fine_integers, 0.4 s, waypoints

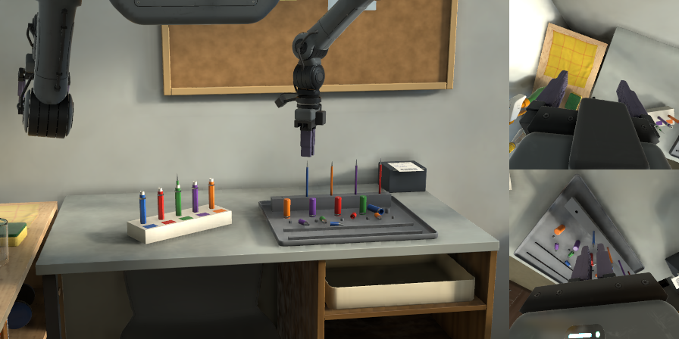R 471 -330 168, 0 1 -100, 87 -50 0, 15. L 466 368 326, 40 19 -90, 17 -98 -12, 94. Base. Camera -1459 81 579, 96 -13 -23, -14 -99 0
47135,-33018,16804,-27132,-15723,-28,1470,46615,36815,32604,-29055,-2132,-6350,9400,0,0,0

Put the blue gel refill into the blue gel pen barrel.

46961,-33068,12491,-27151,-15728,-35,1470,46615,36814,32616,-29041,-2106,-6356,9400,-3,8,0
